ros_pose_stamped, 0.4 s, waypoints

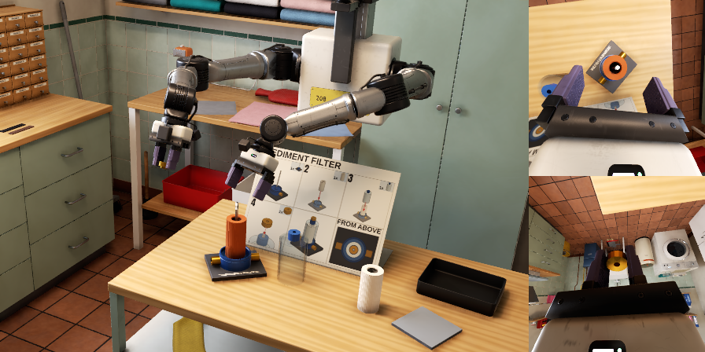R 752 -279 291, 42 -2 -91, 1 100 -2, 29. L 677 -80 232, 53 -21 -82, -38 -93 0, 94. Base. Camera 2103 528 911, -86 -34 -38, -38 92 5
right_pose: {position: {x: 0.7520, y: -0.2794, z: 0.2909}, orientation: {x: 0.003, y: 0.976, z: -0.011, w: 0.216}}
right_gripper: {position: 0.0286}
left_pose: {position: {x: 0.6774, y: -0.0796, z: 0.2322}, orientation: {x: 0.937, y: -0.182, z: 0.292, w: 0.057}}
left_gripper: {position: 0.0939}
base: {forward: 0.0000, left: 0.0000, turn_left: 0.000}

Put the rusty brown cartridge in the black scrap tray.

right_pose: {position: {x: 0.7520, y: -0.2796, z: 0.2913}, orientation: {x: 0.003, y: 0.976, z: -0.011, w: 0.216}}
right_gripper: {position: 0.0166}
left_pose: {position: {x: 0.7097, y: -0.0922, z: 0.1526}, orientation: {x: 0.937, y: -0.182, z: 0.292, w: 0.057}}
left_gripper: {position: 0.0779}
base: {forward: 0.0000, left: -0.0001, turn_left: 0.000}
